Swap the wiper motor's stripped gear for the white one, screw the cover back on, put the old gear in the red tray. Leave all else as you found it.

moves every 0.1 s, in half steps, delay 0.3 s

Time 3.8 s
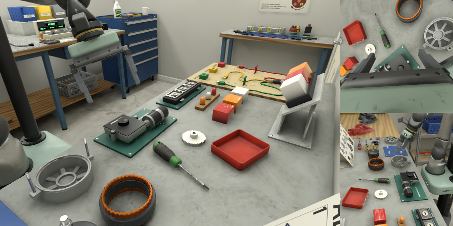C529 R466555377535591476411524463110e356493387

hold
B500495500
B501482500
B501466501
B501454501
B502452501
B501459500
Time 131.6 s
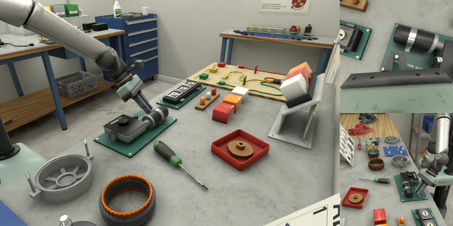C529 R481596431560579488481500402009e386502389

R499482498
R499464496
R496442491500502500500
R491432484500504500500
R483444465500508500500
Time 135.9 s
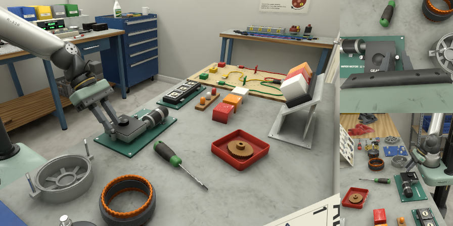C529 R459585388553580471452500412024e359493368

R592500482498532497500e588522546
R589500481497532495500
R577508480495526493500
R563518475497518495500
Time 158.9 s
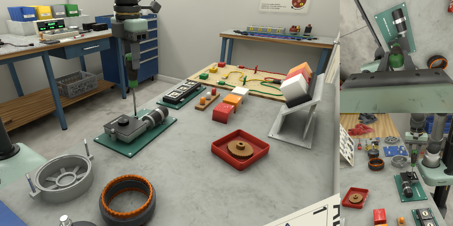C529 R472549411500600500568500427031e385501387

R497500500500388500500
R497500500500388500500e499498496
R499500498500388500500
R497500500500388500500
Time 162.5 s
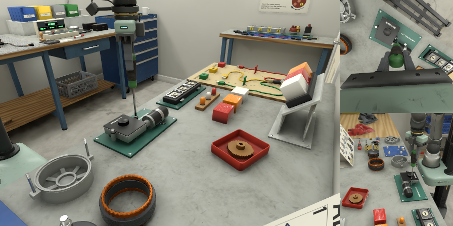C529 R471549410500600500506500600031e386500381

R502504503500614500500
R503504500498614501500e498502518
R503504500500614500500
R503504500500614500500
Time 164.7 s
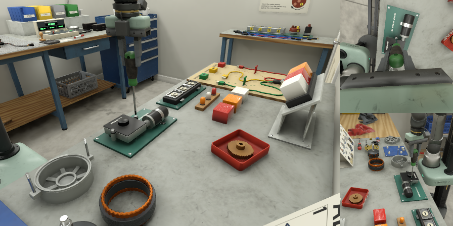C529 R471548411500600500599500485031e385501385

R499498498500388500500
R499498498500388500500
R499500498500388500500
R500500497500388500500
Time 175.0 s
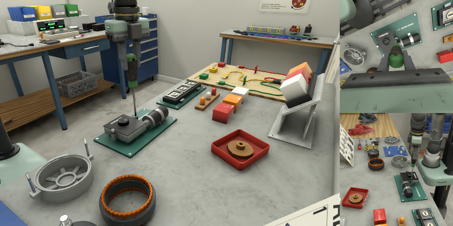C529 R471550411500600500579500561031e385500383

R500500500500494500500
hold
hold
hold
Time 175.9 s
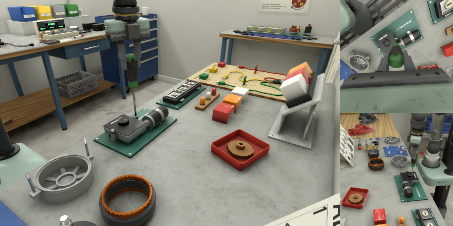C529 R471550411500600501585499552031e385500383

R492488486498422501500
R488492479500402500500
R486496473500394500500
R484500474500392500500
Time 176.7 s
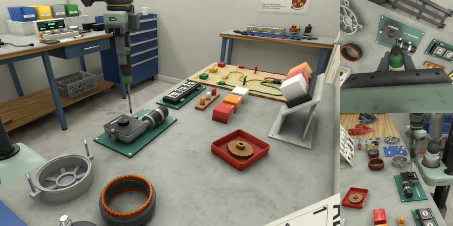C529 R468544405500600500503500600031e382498377

R484500474500392500500
R486500473500392500500
R485500472500392500500
R483500473499392498500
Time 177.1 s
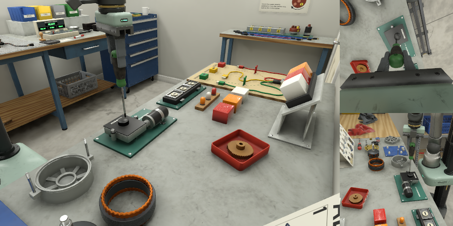C529 R464544399500600500429500570031e378496373

R484502474499392498500
R487502478500392500500
R490506482498394501500
R495510489500398500500
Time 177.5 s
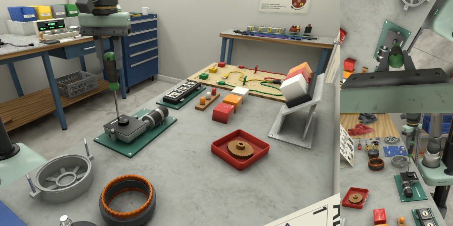C529 R461544393500600500400500496031e373495370

R497510495500422500500
R498506497500450500500
R499502498500474500500
hold
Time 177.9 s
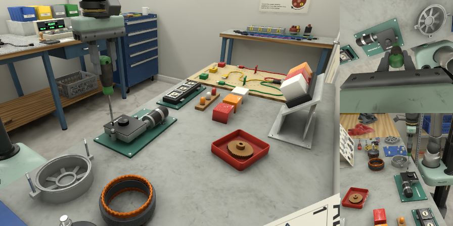C529 R458546389500600500434500425031e371494368

hold
R501500502500500500500
hold
R498502501
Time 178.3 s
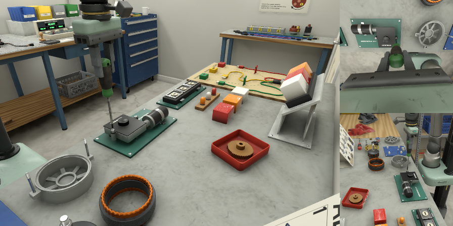C529 R458547388500600500454500411031e370494368

R498506501
R500512500
R500514500500508500500
R500510500500548500500
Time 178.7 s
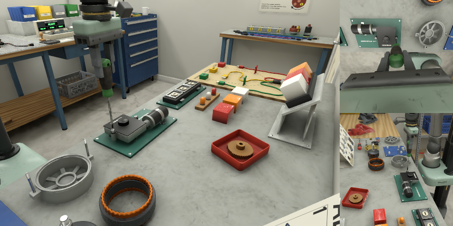C529 R458547389500600500454500411031e370494368

R500508500501590502500
R500508500503610500500
R497508500502614499500
R498508501500614500500
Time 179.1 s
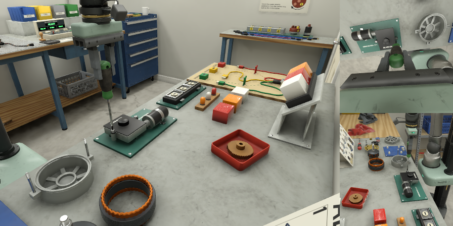C529 R458548389500600499433500426031e370494368

R500508500501614502500
R500508500502614499500
R498508501502616499500
R500508503500616500500
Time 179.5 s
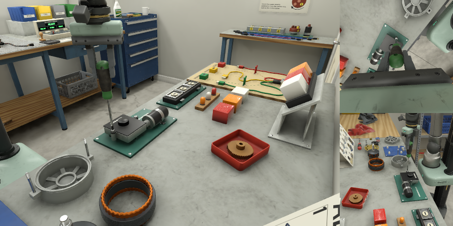C529 R458548388500600499400500502031e369494368

R501508502500614500500
R501508502500614500500
R501508502502616499500
R501508502500616500500
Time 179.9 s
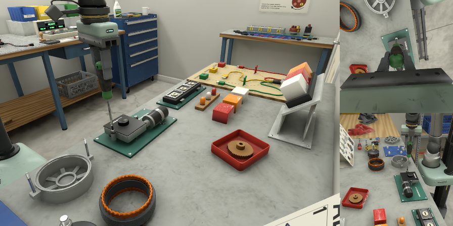C529 R457548389500600499437500577031e369494368

R501508502500614500500
R501508502500614500500
R501508502500616500500e499500508
R503506500500616500500
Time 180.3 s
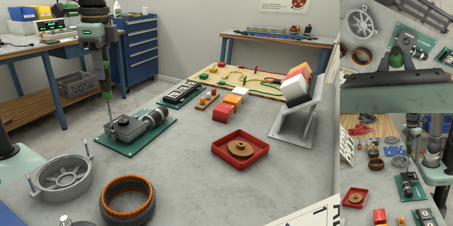C529 R457548389500600500518500598031e369494368

R502506503498614501500
R503506500500614500500
R503506500500614500500
R502506499501616502500
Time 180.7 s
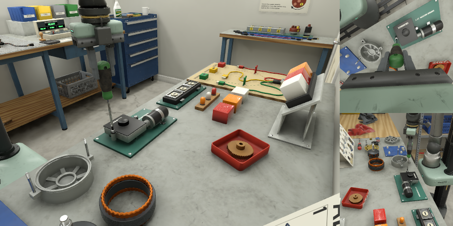C529 R457549390500600500587500550031e369494369

R503506498501616502500
R502506499500614500500
R502506499500606500500
R500506500501566502500
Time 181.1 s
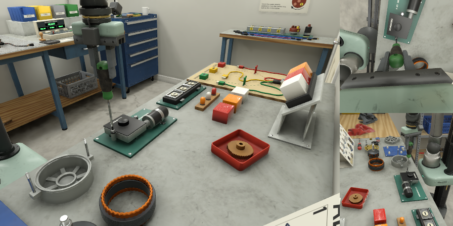C529 R458549389500600500594500466031e369494370

R500506500501524502500
hold
hold
R500498500
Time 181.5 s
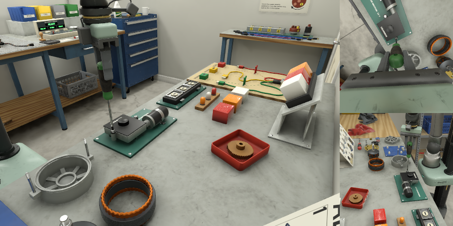C529 R458549389500600500557500418031e370494370

R500490500501492502500
R498488501500452500500
R498494501500410500500
R498498501500392500500
R498500501500390500500
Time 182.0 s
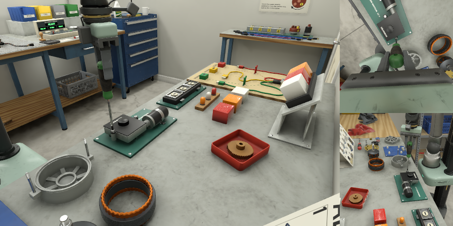C529 R458548389500600500559500419031e370494370

R497500500500388500500
R497500500500388500500
R499500498500388500500
R498500501500388500500
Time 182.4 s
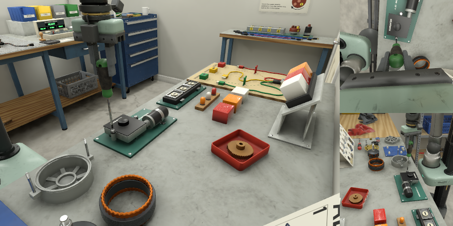C529 R458547390500600500598500481031e370494369

R499500498500388500500
R499500498500388500500
R499500498500390500500
R500500497498388501500
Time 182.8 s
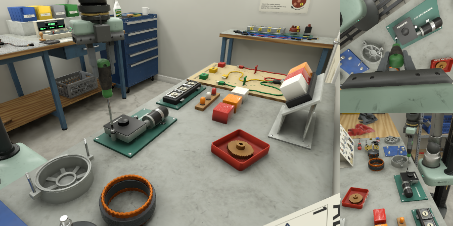C529 R457547389500600500578500562031e369494369

R500500497500388500500
R500500497500388500500
R499498498500388500500
R500500497500388500500
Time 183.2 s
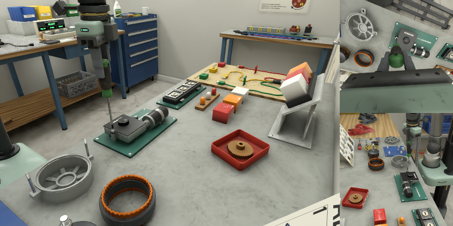C529 R457547389500600500504500600031e369494369

R503500498500388500500
R503500500500388500500
R502500499500388500500
R502500499500388500500
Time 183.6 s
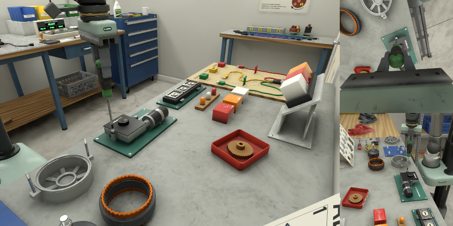C529 R457547388500600500428500569031e369494368

R503500500500388500500
R503502500500396500500
R501508502500434500500
R500512500500486500500
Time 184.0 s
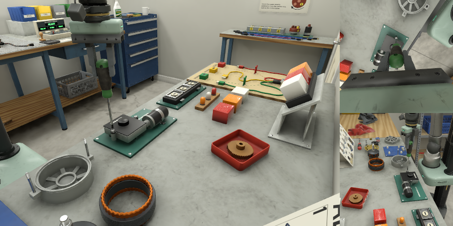C529 R458547388500600500400500490031e370494368

R499508498500544497500
R497506500502590499500
R498506501500610500500
R498506501500614500500
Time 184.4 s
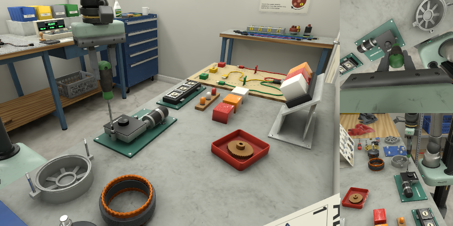C529 R458549388500600500416499445031e370494368

R498506501500614500500
R500506500500614500500
R498506501500614500500
R498506501500614500500e496500508
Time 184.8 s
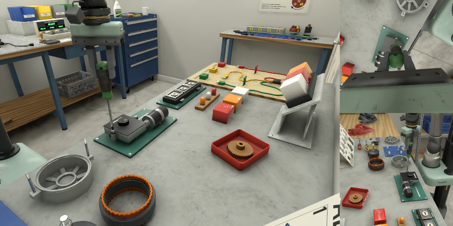C529 R457549388500600500401500517031e369494368

R500506503500614500500
R501506504500614500500
R501506502500614500500
R501506502500614500500
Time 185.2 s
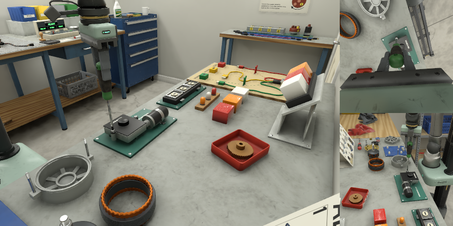C529 R457549388500600500448500585031e369494368

R501506502500616500500
R501506502500616500500
R501506502500614500500
R503506500500614500500
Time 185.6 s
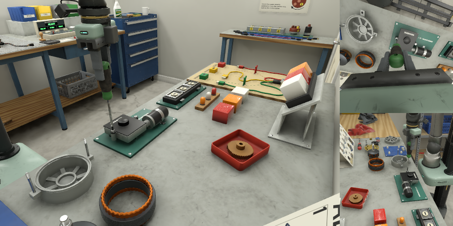C529 R457549389500600500530500595031e369494369

R503506500500614500500
R503506500500614500500
R503506500500614500500
R503506498501614502500
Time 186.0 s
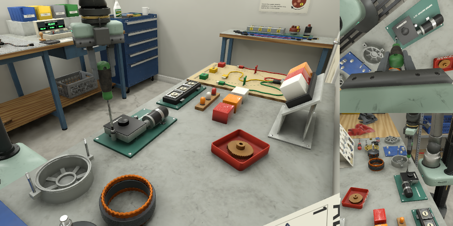C529 R457549390500600500592500539031e369494369

R502506499500614500500
R502506499500606500500
R500506500500568500500
hold
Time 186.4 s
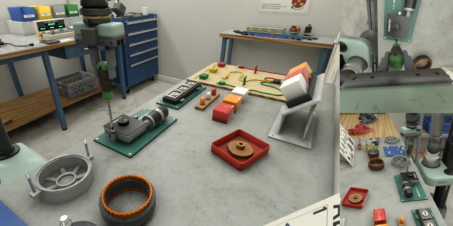C529 R458549389500600500590500456031e370494370

hold
hold
R500496500
R500490500501494502500
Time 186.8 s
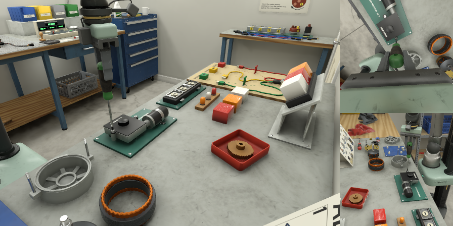C529 R458549389500600500557499418031e370494370

R500490500500454500500
R500496500500410500500
R498498501500392500500
R498500501500390500500
